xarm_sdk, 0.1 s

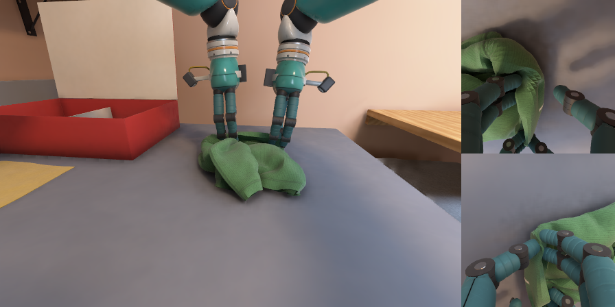R 598 -28 837, -18 11 -98, -98 -2 18, 0, tips 0 -6 142, 12 9 145, -12 9 145. L 609 71 843, -3 -10 -99, 100 0 -3, 38, tips 0 27 146, 12 -27 147, -12 -31 147. Base. Head 8 22. Camera 190 13 966, 92 13 -37, 14 -99 0
right.set_servo_cartesian([597.9, -28.4, 837.1, 169.4, 6.1, -90.2])
right.set_gripper_position(0)
right.move_thumb(0.0, -6.1, 142.2)
right.move_index(11.5, 9.4, 144.8)
right.move_middle(-11.5, 9.2, 144.7)
left.set_servo_cartesian([608.7, 70.8, 843.4, -178.3, 5.7, 90.4])
left.set_gripper_position(256)
left.move_thumb(0.0, 26.5, 145.7)
left.move_index(11.5, -26.5, 146.8)
left.move_middle(-11.5, -30.7, 146.6)
base.move(0.0, 0.0, 0.0)
head.move(7.9, 22.0)

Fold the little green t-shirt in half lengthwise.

right.set_servo_cartesian([597.9, -28.2, 837.0, 169.6, 6.1, -90.1])
right.move_thumb(0.0, 8.5, 134.1)
right.move_index(11.5, -4.0, 138.7)
right.move_middle(-11.5, -4.2, 138.5)
left.set_servo_cartesian([608.8, 70.8, 855.4, -178.8, 5.6, 90.3])
left.set_gripper_position(248)
left.move_thumb(0.0, 27.1, 145.6)
left.move_index(11.5, -26.5, 146.7)
left.move_middle(-11.5, -27.1, 146.6)
base.move(0.0, -0.1, 0.0)
